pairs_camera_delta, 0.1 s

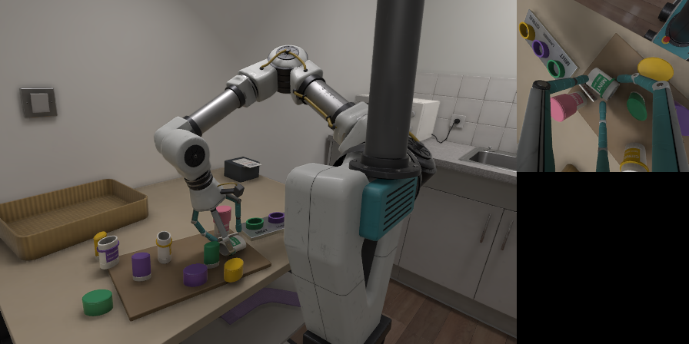R -79 177 843, 25 76 60, -63 60 -50, 64, tips 0 -39 200, 34 19 199, -33 19 200. Camera 497, 6 -95 -32

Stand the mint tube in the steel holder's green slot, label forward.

position x=-1 y=+9 z=+4 rotation rx=-0.1 ry=-0.2 rz=+0.5 grip=+1 thumb thumb_x=+0 thumb_y=+0 thumb_z=+0 index index_x=+0 index_y=+0 index_z=+0 middle middle_x=+0 middle_y=+0 middle_z=+0
